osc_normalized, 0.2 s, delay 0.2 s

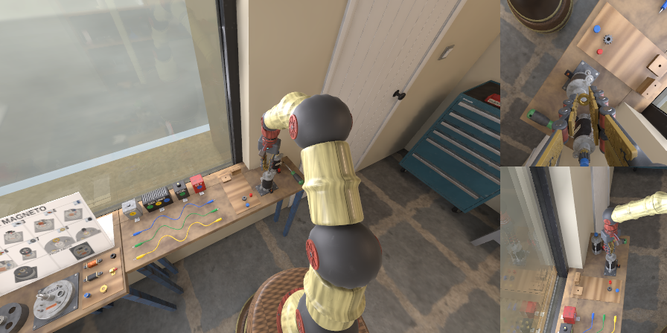R 652 -65 200, 0 0 -100, 60 80 0, 18. Camera 54 172 952, 63 -16 -76, -24 -97 0

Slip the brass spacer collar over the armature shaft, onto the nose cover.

[0.003, -0.002, -0.003, 0.000, 0.000, 0.000, 0.88]
